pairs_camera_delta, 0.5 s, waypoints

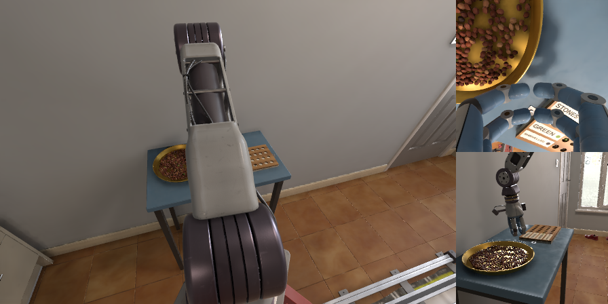R -82 3 985, 13 79 60, 59 -55 60, 3, tips 18 -10 130, 18 10 131, -18 10 131, -18 -10 130. Head -69 42. Camera 707, 0 -75 -67

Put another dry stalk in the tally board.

position x=-155 y=+33 z=-8 rotation rx=-1.4 ry=-12.7 rz=-14.5 grip=-1 thumb thumb_x=+0 thumb_y=+0 thumb_z=+0 index index_x=+0 index_y=+0 index_z=-1 middle middle_x=+0 middle_y=+0 middle_z=+0 ring ring_x=+0 ring_y=+0 ring_z=+0
